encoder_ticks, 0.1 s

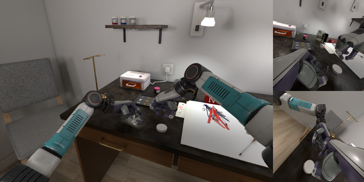R joints 93 -2 -69 39 97 -72 -50, 679 122 66, -1 2 -100, 9 100 2, 2, tips 17 32 104, 18 63 105, 6 36 87, -8 31 78, -18 32 70. L joints 46 33 -8 80 78 -68 18, 672 223 34, -2 -80 -60, -100 3 0, 16, tips 19 -20 122, 16 -69 123, 7 -33 70, -8 -29 64, -17 -31 57. Torso joints 223. Camera 182 35 410, 84 35 -42, 38 -93 0
3108,2030,1268,2492,3148,1232,1483,2,17,32,104,18,63,105,6,36,87,-8,31,78,-18,32,70,2567,2421,1959,2961,2936,1275,2258,16,19,-20,122,16,-69,123,7,-33,70,-8,-29,64,-17,-31,57,223

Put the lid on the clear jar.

3118,2028,1245,2478,3171,1225,1448,2,17,32,104,18,63,105,6,36,87,-8,31,78,-18,32,71,2567,2421,1960,2961,2936,1274,2258,1,21,-58,106,21,-31,108,7,-33,70,-9,-29,63,-16,-31,57,222
